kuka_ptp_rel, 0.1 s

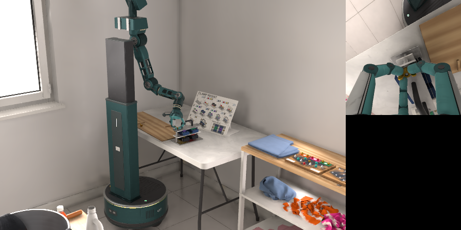R joints 81 12 71 -40 -77 -94, 68 -382 113, 0 0 -100, 94 35 0, 15, tips 0 -9 136, 16 9 136, -17 10 137. Torso joints 842. Base. Camera -2329 -2419 1288, 72 62 -32, 65 -76 0

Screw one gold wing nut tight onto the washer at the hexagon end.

GRIP(4.8)
SET_thumb({thumb_x 0.0, thumb_y 2.8, thumb_z -3.9})
SET_index({index_x -7.7, index_y -3.6, index_z -4.6})
SET_middle({middle_x 7.8, middle_y -4.6, middle_z -4.4})
